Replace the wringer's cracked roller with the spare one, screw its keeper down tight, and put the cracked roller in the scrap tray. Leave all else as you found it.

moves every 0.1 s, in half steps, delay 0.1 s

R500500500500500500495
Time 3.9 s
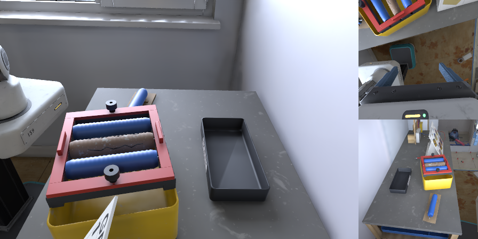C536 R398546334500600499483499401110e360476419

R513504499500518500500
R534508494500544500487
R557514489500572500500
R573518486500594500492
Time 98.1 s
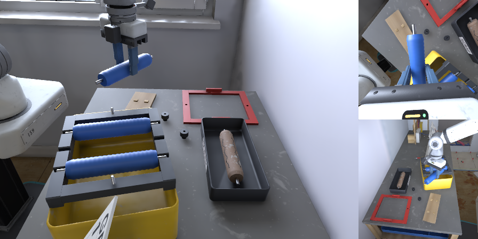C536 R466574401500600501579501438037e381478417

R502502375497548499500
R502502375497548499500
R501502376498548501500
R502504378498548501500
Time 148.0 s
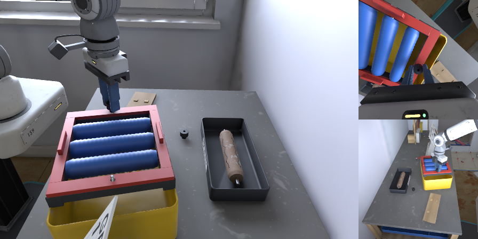C536 R460584376500600500434500575023e385480410

hold
hold
R500494500
R500472500
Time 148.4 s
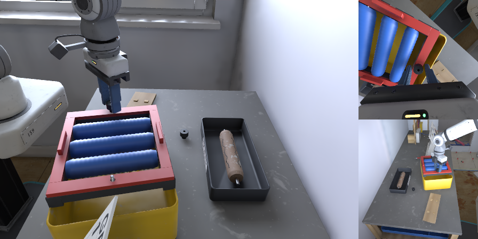C536 R460584376499600500435500576034e385480410

R508450505500492500500
R542452519502456499503
R582472535502416499505
R607490546500394500500
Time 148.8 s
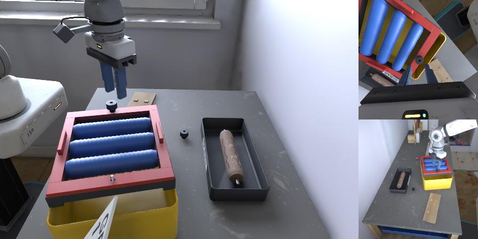C536 R466575379500600500421500561037e385479411

R611496550500386500500
R609498549502384499500
R607506546502384499504
R595528541502384499500
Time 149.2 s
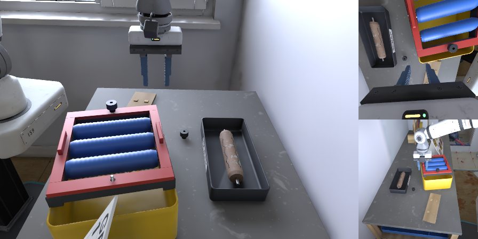C536 R489575389499600500401499483043e401485410

R580552536501386497500
R555586525502394499500
R532612514502404499500
R512620504502418499500
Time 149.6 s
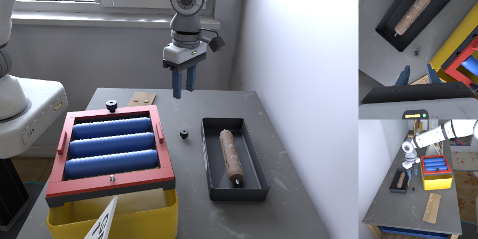C536 R504588396499600500443499418043e416494411

R503610501501432497500
R500580500501458497500
R500550500499480498500
R499524498
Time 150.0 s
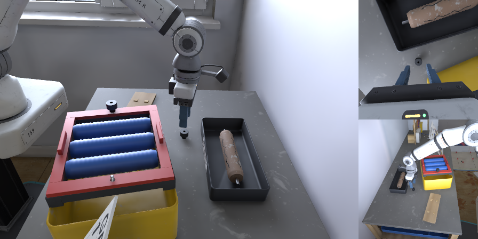C536 R505609396500600500481500402043e425501410

R497512499500498500500
hold
hold
hold
hold
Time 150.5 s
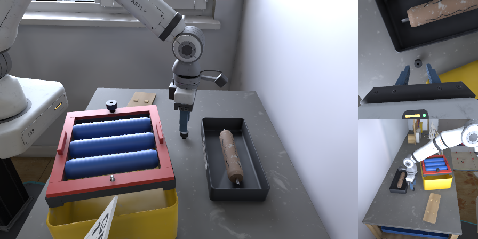C536 R504611396500600500483500402043e426502409

R500500500
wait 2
R500518500
R503536501
R503542501
R500534500
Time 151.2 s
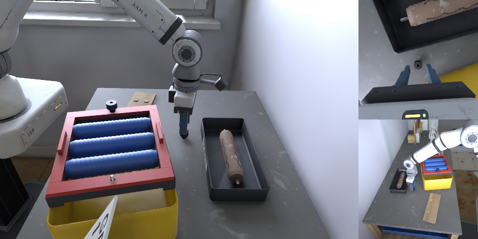C536 R505615396500600500482500402043e428504409

R497520499
hold
hold
hold
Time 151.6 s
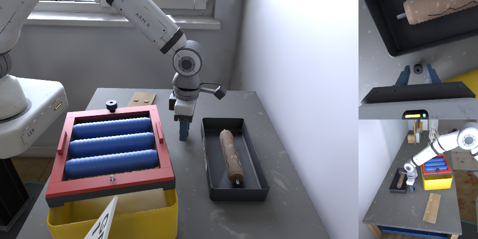C536 R505620396500600500482500402043e430506409

R500500500500500500460
R500500500500500500460
R500500500500500500460
R500498500500500500467
hold
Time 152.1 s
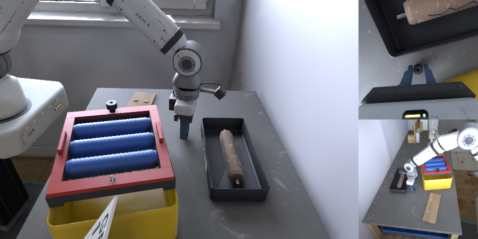C536 R505620396500600500482500402024e430506409

hold
R500486500
R500460500
R500426500500492500500
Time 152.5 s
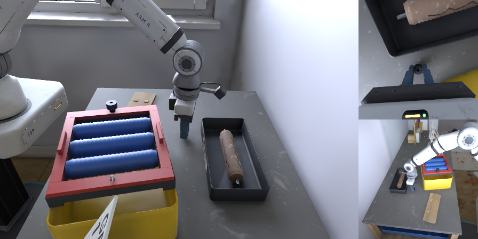C536 R505619396500600500482500402022e429505409

R498396501500480500500
R498378501500464500500
R498372501500450500500
R495372496501440502500
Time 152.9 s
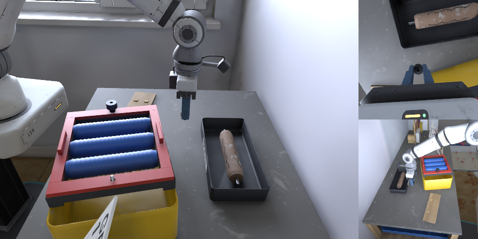C536 R505599396500600500496500400022e422498410

R493374488501432502500
R483390464500424500500
R467420429500416500500
R454454399502412499500
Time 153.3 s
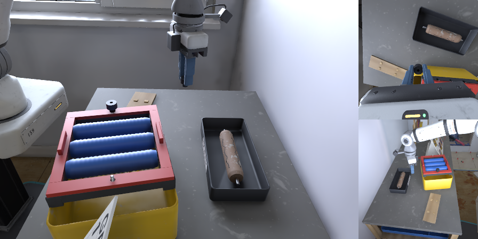C536 R503573393500600500544500410022e414492410

R448482386500414500500
R445496384500416500500
R445500384500418500500
R445500381500420500500
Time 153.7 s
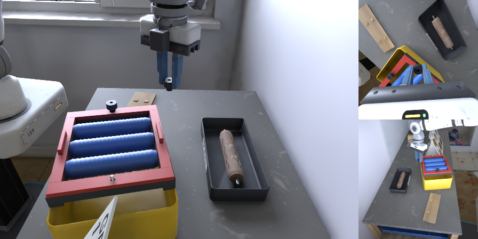C536 R493567370500600501588500452022e407490403

R446500383497420499500
R446500383497418499500
R445500384500418500500
R448506389500422500500
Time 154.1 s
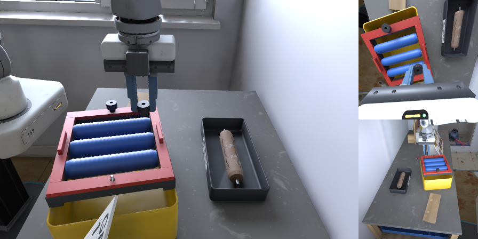C536 R481567346500600500600500509022e403490394

R453512398499430498500
R467520424499448498500
R483528459500472500500
R496528489498490501500
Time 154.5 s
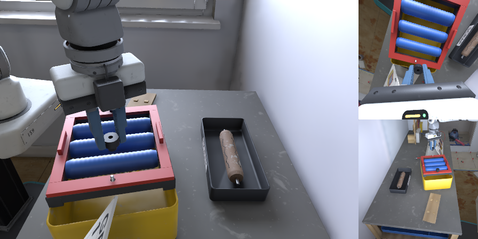C536 R472569325501600501584499554022e402493384

R500516500
R498504501
hold
R500500500
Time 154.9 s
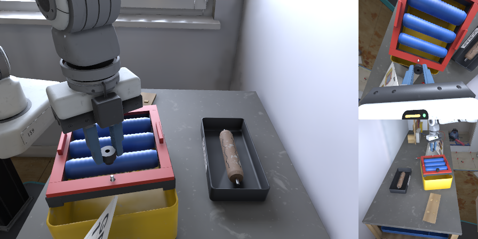C536 R471573323500600500581500558022e402494383

hold
hold
R500500500
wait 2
R500518500
R501536502
R501542502
